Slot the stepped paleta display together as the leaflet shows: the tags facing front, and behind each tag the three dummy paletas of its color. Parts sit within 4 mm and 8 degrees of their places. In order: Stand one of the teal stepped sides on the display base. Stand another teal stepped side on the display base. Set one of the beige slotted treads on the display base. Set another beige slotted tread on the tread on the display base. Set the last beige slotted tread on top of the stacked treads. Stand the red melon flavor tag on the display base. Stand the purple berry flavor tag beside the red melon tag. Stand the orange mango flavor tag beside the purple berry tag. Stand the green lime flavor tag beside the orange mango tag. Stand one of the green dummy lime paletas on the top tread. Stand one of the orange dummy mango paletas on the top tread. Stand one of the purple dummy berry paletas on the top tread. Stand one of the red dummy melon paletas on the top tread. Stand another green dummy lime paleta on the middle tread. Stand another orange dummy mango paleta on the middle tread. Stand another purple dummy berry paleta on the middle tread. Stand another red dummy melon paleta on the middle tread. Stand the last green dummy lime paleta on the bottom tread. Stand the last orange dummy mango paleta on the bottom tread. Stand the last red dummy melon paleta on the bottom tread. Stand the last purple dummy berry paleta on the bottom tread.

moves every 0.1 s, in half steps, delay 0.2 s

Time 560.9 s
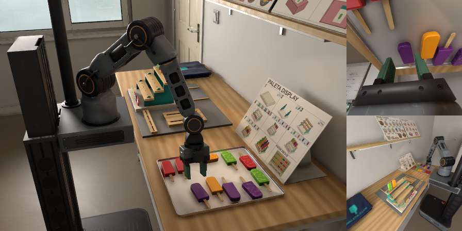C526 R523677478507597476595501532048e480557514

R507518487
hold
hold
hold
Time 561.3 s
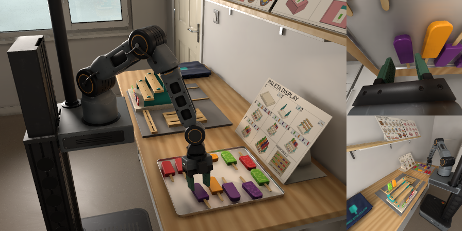C526 R525682472509597476593500537048e481563508

R500504500
R502508500
R504510503500502498500
R503510505
R502510502
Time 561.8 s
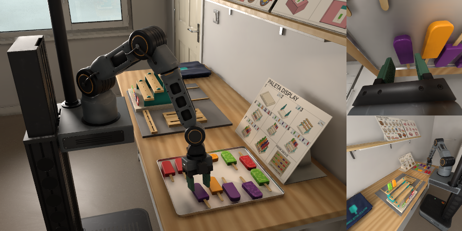C526 R525683472509597476593500537048e482564508

R500510500
R500510500
R500512500
R500512500
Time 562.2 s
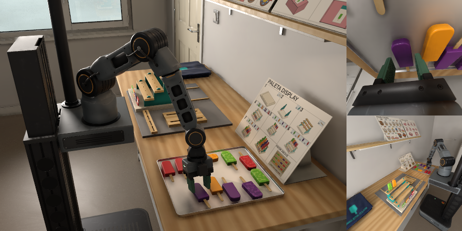C526 R525685472510597476593499536048e483565507

R500510500
R500510500
R500512500
R500510500
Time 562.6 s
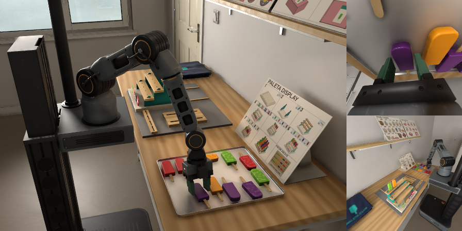C526 R525688472510597476593499536048e484567507

hold
hold
R500500500498500500460
R500500500498500500460
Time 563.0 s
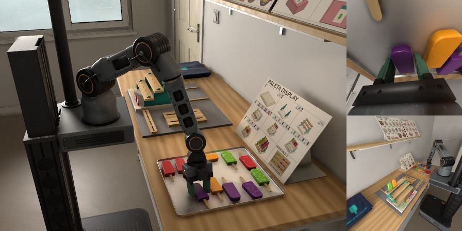C526 R525690472510597476593499536048e484569506

R500500500500500500460
R500500500500500500460
R500500500500500500490
R500500500500500500490
